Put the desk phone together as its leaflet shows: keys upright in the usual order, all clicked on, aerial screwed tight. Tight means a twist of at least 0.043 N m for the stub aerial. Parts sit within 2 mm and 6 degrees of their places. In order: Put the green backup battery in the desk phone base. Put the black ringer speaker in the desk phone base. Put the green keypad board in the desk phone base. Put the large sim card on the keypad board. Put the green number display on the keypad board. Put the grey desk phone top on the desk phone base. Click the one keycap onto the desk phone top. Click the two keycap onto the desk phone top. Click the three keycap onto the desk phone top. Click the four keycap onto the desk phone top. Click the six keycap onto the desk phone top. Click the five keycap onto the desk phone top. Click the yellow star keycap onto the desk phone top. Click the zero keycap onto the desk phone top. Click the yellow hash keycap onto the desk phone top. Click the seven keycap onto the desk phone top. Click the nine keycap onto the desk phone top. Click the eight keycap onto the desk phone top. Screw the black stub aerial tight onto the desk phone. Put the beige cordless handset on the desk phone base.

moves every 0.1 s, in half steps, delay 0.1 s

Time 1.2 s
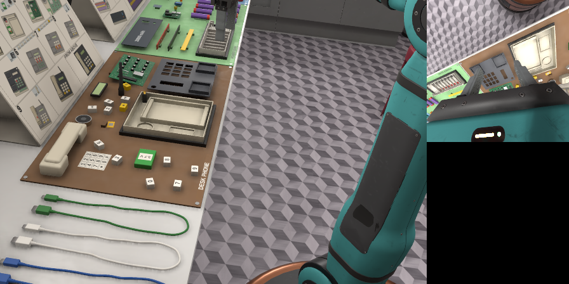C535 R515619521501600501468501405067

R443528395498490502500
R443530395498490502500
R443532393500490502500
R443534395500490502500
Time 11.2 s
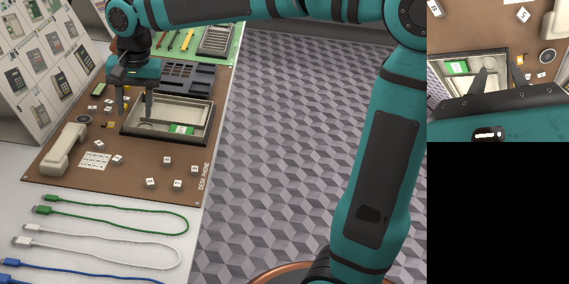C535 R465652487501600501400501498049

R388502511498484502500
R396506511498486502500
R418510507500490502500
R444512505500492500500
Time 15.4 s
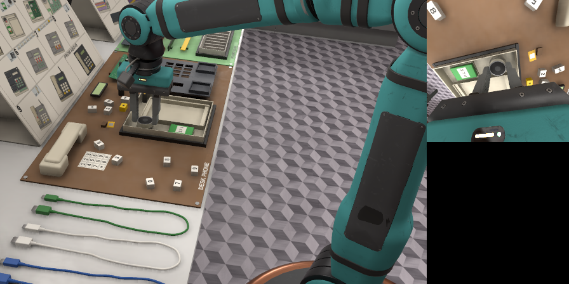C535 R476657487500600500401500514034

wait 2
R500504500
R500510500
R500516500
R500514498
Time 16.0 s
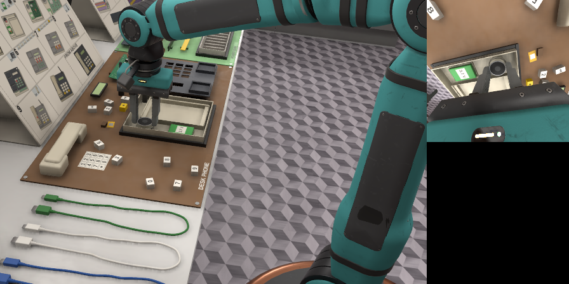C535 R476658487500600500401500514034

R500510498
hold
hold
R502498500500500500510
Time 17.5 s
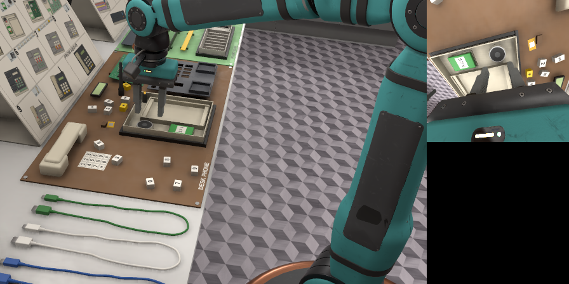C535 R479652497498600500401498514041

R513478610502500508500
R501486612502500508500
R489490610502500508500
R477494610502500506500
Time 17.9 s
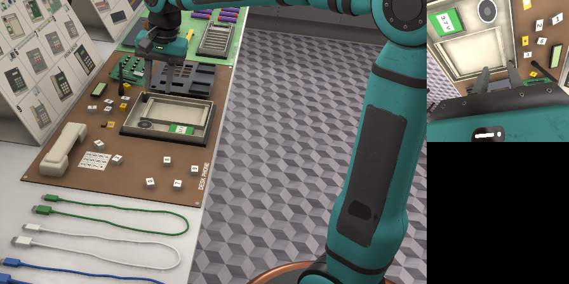C535 R480649515493600500401493514038

R465498606502500506500
R455504601502500508500
R449510593504500508500
R447514581502500506500
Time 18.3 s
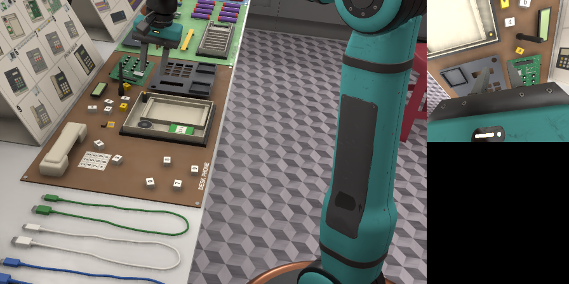C535 R473649537488599501402488514038

R457518558502500506500
R470520536
R486512514
hold
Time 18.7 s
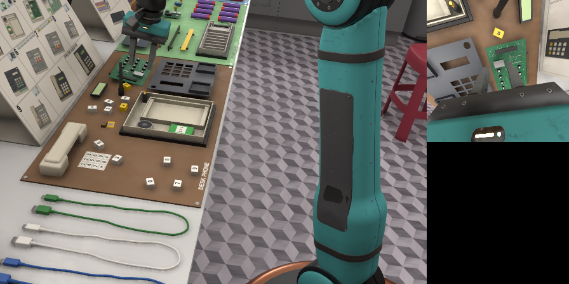C535 R466653548486599501402486513038

hold
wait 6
R500496496
hold
hold
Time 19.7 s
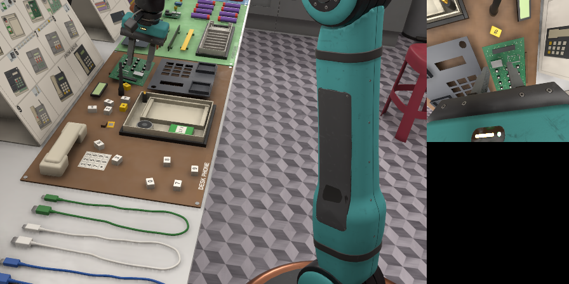C535 R465653548485599502402485513038

hold
R500510498
R498522498502500500500
R498530498
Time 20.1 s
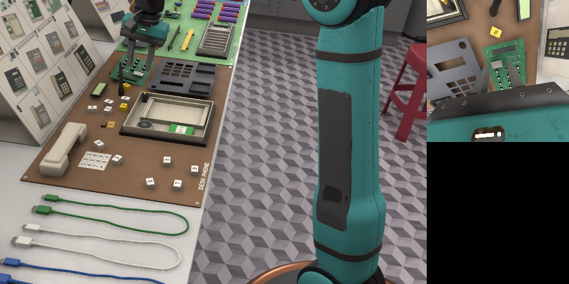C535 R465655548485599502402485513038

R500526498
R502516498
hold
hold
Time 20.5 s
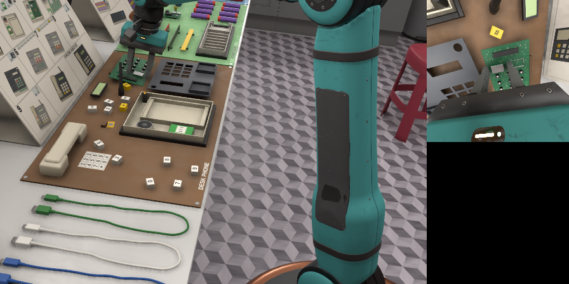C535 R465660548485599502402485513038

R502496498500502500462
hold
R500498498500500500500
hold
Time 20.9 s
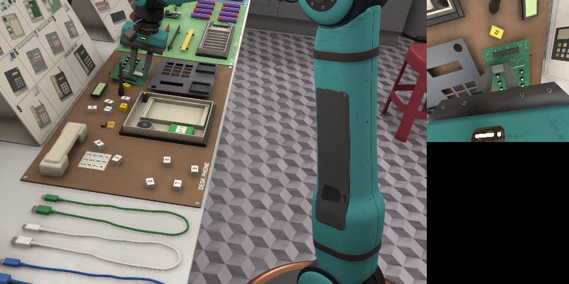C535 R465659548485599502402485514025

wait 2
R506478494500504500500
R514460488498510500500
R536442472496532498500
R559440453492554496500
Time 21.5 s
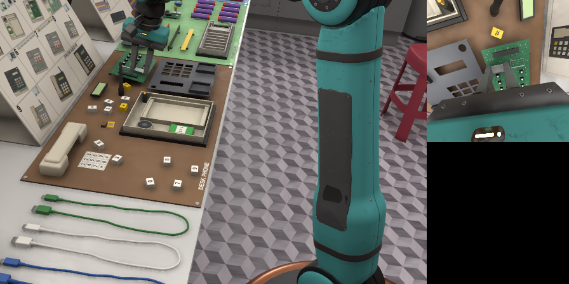C535 R467654546486599502404486522025

R573450433490572494500
R573464421490580494500
R561482413490584492500
R551490409490586492500
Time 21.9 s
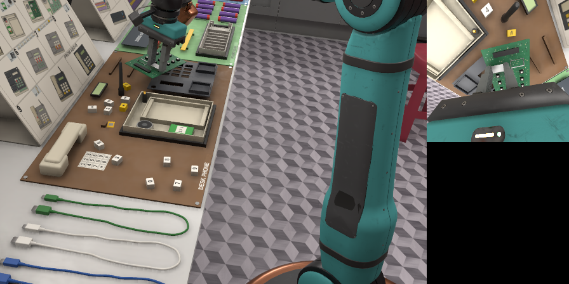C535 R479647535489599502422490561025

R537498404490586492500
R525504398492586492500
R511510392494586490500
R501516390494584492500
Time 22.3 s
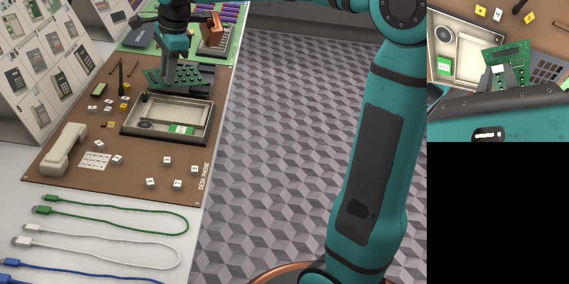C535 R486647515496600502474497596025

R491520402496572494500
R489524422496556494500
R489530452498534496500
R494532478
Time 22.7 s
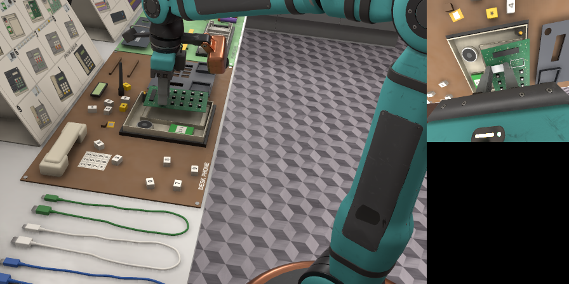C535 R485651501500600501510499599025

R498522492
hold
hold
hold
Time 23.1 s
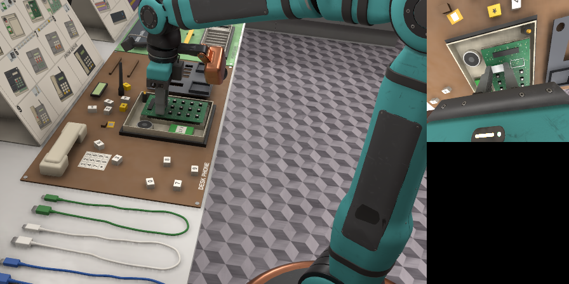C535 R484655499500600500514499599025

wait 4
R502498500
hold
R502498500
hold
hold
R502508500
R504518500
R504516500
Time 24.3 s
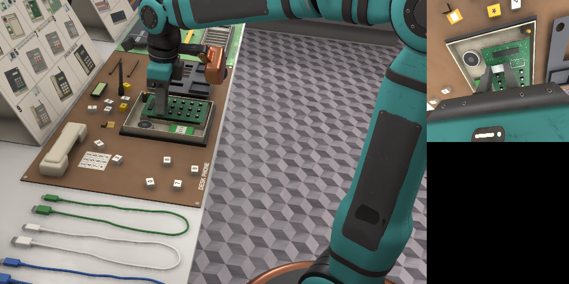C535 R484656499500600501514499599025

hold
hold
R502498498500500500510
R502498498500500500507
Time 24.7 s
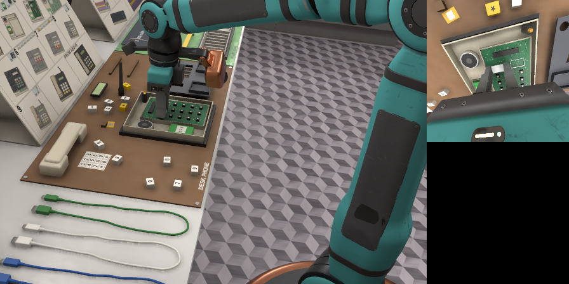C535 R485658499500600500514500599033

hold
hold
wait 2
R498484498500488500500
R496474496500472500500
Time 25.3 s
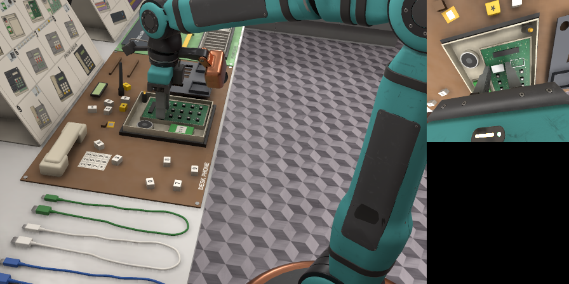C535 R485658499500600500513500599032

R492468494500450500500
R488472492500430500500
R484478492500418500500
R484484492500412500468
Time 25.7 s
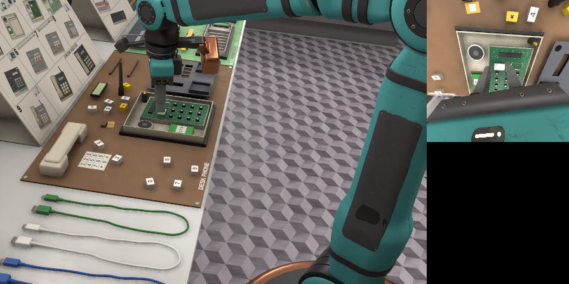C535 R482652498501600500471500596032

R484488492500412502500
R484490490500412502500
R484492490500412500500
R484494490500412500500
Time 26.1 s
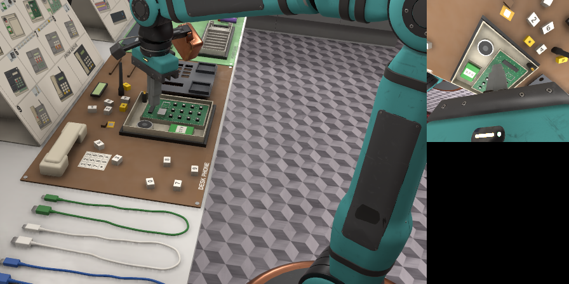C535 R479651497500600500428500569000

R484496490500412500500
R484496490500412502500
R484496490500412502500
R484496490500412500500
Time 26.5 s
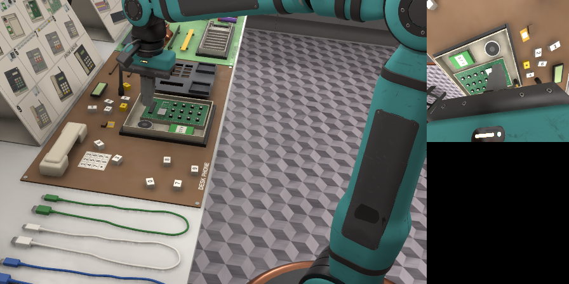C535 R476650495500600500401500511000

R484498490500412500500
R484498490500410500500
R486498492500410502500
R484498490500412502500
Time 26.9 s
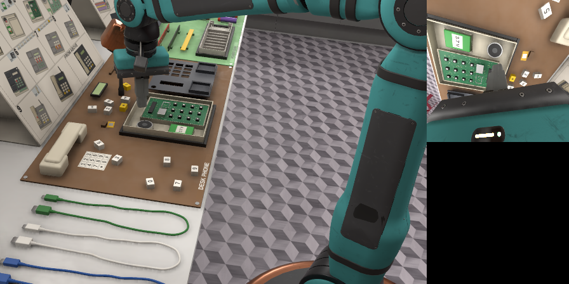C535 R473650494501600500408501460000

R484500490500412500500
R484500490500412500500
R484500492500412500500
R484500492498412500500
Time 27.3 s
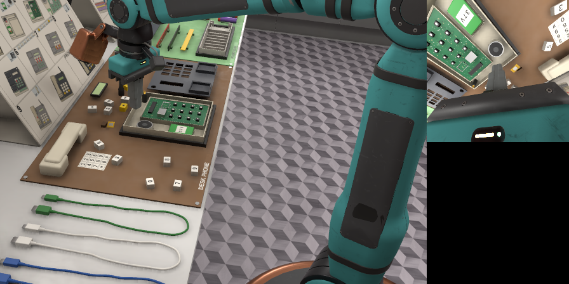C535 R469651492500600501451501413000

R484502490498412500500
R484504490500412500500
R484502490500412502500
R484502492500412500500
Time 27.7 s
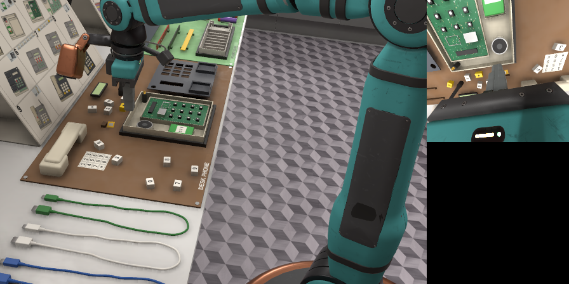C535 R466651491500600501500501400000

R484502492498412500500
R484504492498412500500
R484504490500412500500
R484506490500412500500
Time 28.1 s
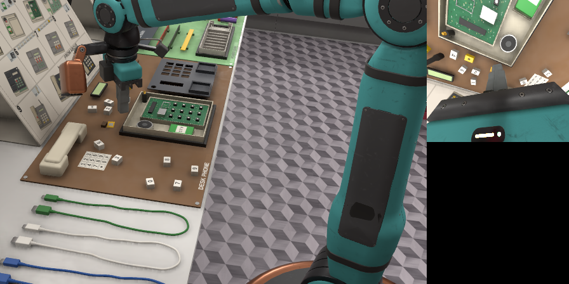C535 R463652489500600500561500421000

R484506490500410500500
R486508492500412500500
R486510492500414500500
R486510492500420500500
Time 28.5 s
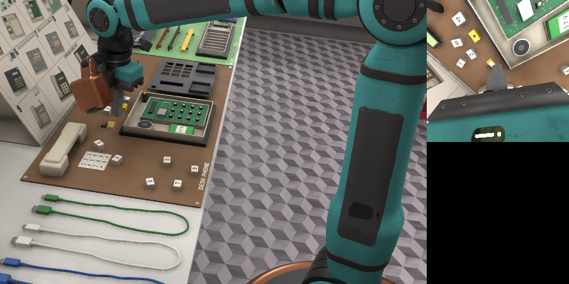C535 R460654487500600501595500467000

R488512492500434500500
R492510494500454500500
R496506496500476500500
hold
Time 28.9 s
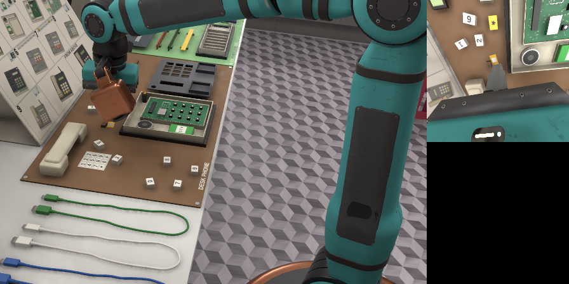C535 R457657486500600501600500501000

hold
R502498498500500500500
hold
hold
R502498500
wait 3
R502502508
R502508516
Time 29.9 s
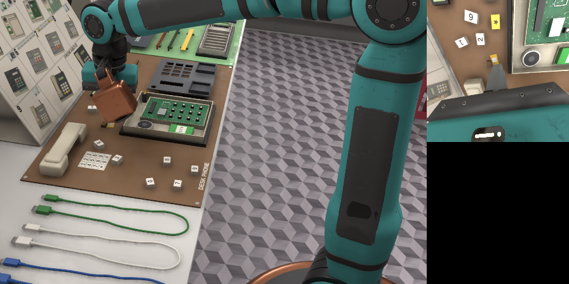C535 R458657486500600500600500502000

R502512520
R502512518
R502512512
R500514506
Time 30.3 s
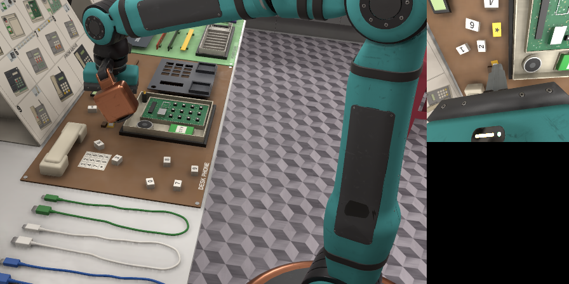C535 R458659490500600500600500502000

R500516500
R502516498
hold
R502508498500502500500
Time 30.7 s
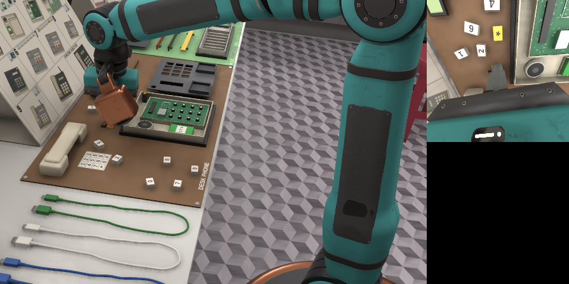C535 R457662490499600501600501502000

R504508492500510498500
R506506484500520498500
R506508478498522498500
R504508474498520500500
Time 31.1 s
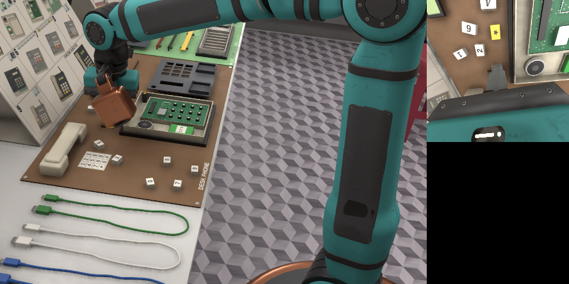C535 R458662490500600501600500496000

R502508472
R500508470500506500500
R498508470
R498508470
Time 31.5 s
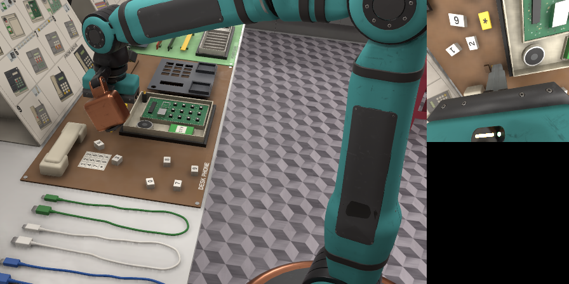C535 R458662485500600500599500487000

R498508472
R498508470
R500508470
R504508470
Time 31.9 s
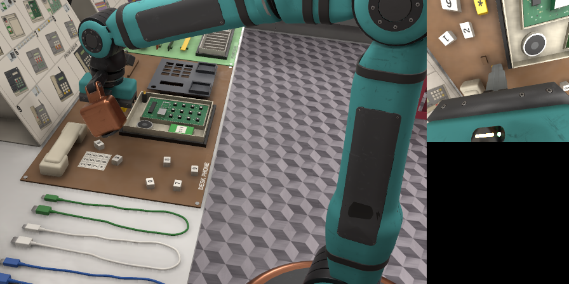C535 R457662480500600501599500486000

R508508472
R512508474
R518508476
R522508478
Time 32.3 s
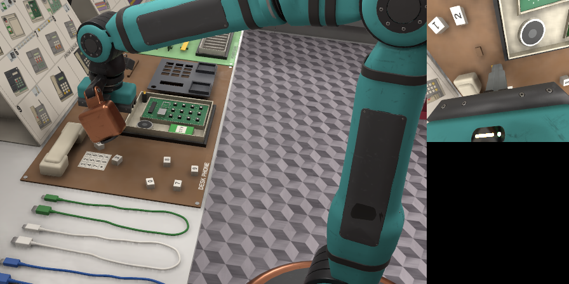C535 R458662476500600501599501486000

R522508480
R522508480
R524508480
R524508480
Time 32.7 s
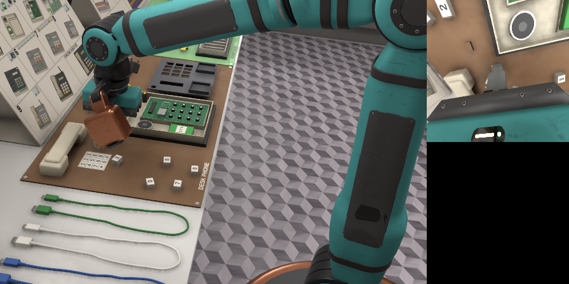C535 R461662472499600501599501486000

R524508480
R522508480
R522508478
R522508478
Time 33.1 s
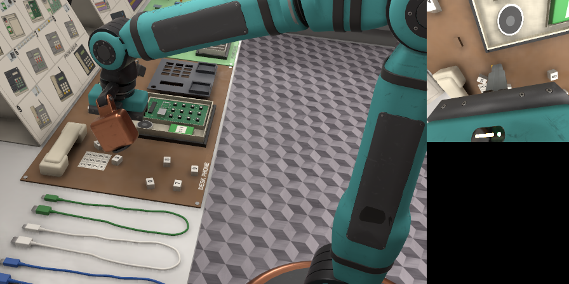C535 R465662469499600501599501486000

R522508480
R524508480
R524508480
R524508480
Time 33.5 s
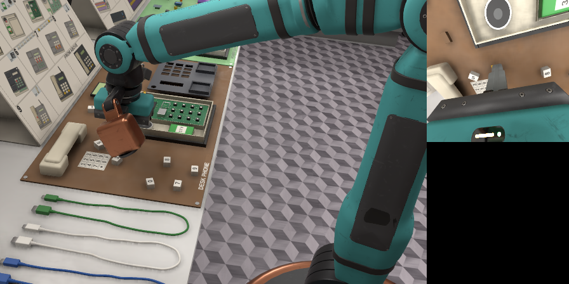C535 R468662466499600501599501486000

R522508480
R522508478
R520508476
R516508474
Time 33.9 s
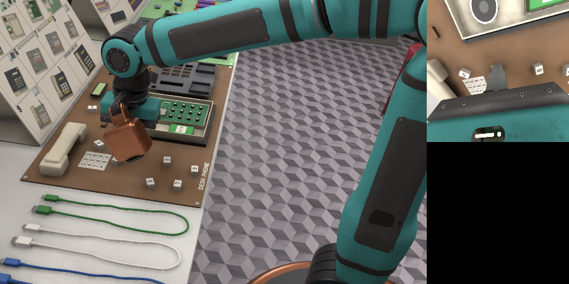C535 R472662462499600501599501486000

R510508474
R506508472
R504508472
R502508470
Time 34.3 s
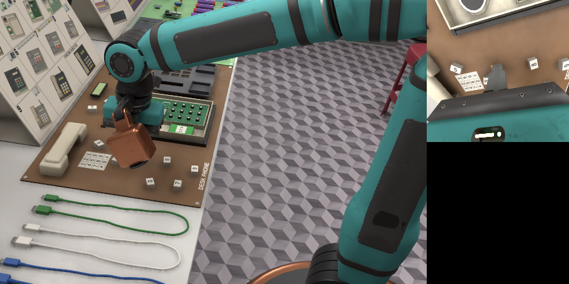C535 R473662458499600501599501486000

R500508470
R500508470
R500508470
R500508470
